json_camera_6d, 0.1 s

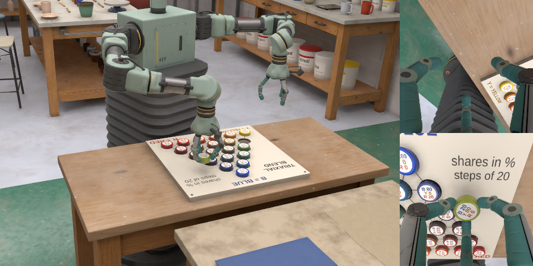R 14 76 1694, -4 91 42, -100 -7 5, 40, tips 0 -28 146, 25 14 146, -24 14 146. L 311 -146 2075, -3 91 42, 40 40 -83, 91, tips 0 54 147, 46 -27 147, -47 -27 146. Base. Camera 853, 4 -91 -42
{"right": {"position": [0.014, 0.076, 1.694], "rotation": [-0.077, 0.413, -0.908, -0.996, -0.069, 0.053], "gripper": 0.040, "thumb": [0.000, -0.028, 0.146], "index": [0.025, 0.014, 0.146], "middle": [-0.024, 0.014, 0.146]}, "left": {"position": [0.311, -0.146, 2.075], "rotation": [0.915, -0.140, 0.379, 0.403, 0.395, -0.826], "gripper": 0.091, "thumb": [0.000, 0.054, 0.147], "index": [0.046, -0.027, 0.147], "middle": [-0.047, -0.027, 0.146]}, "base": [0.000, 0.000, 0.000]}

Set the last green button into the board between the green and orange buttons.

{"right": {"position": [0.060, 0.047, 1.759], "rotation": [-0.381, 0.376, -0.845, -0.924, -0.193, 0.330], "gripper": 0.025, "thumb": [0.000, -0.014, 0.141], "index": [0.008, 0.004, 0.138], "middle": [-0.008, 0.004, 0.139]}, "left": {"position": [0.311, -0.147, 2.075], "rotation": [0.915, -0.141, 0.379, 0.403, 0.395, -0.826], "gripper": 0.091, "thumb": [0.000, 0.054, 0.147], "index": [0.046, -0.027, 0.147], "middle": [-0.047, -0.026, 0.147]}, "base": [0.000, 0.000, 0.000]}
